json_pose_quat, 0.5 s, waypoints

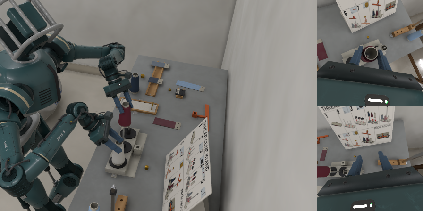R 474 -213 295, 71 12 -70, 17 -99 0, 48. L 439 52 262, 50 -35 -79, -58 -82 -1, 43. Base. Camera 704 -1236 1283, -8 79 -60, 98 17 9
{"right": {"position": [0.474, -0.213, 0.295], "rotation": [0.033, -0.919, -0.076, -0.386], "gripper": 0.048}, "left": {"position": [0.439, 0.052, 0.262], "rotation": [0.095, 0.902, -0.287, 0.308], "gripper": 0.043}, "base": [0.000, 0.000, 0.000]}

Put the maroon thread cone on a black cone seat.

{"left": {"position": [0.439, 0.051, 0.180], "rotation": [0.100, 0.900, -0.289, 0.310], "gripper": 0.033}}
